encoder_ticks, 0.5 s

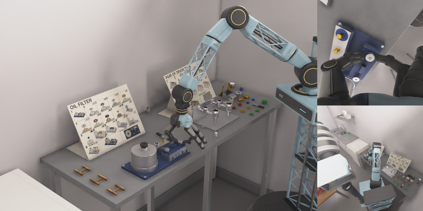R joints 21 51 22 98 -30 36 -127, 749 -59 64, 1 0 -100, -82 57 -1, 29, tips 0 -28 158, 30 124 157, 0 24 159, -30 124 157. Torso joints 609. Base. Camera 1491 1869 1209, -28 -87 -41, -95 30 1
2281,2631,2296,3167,1711,2455,600,29,0,-28,158,30,124,157,0,24,159,-30,124,157,609,0,0,2048

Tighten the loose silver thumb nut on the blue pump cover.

2288,2633,2304,3167,1708,2460,582,31,0,-28,158,30,124,157,0,26,160,-30,124,157,609,0,0,2048
